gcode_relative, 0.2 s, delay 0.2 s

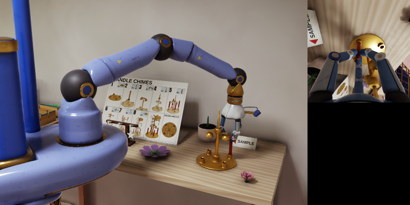R 665 -81 100, 1 2 -100, -98 -18 -1, 7, tips 0 -13 146, 9 5 146, -11 6 146. Base. Camera -286 -985 598, 52 81 -27, 85 -53 1

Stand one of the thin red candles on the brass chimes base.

G91 G1 X0.2 Y0.0 Z-4.8 A0.0 B0.0 C0.0 S0.0
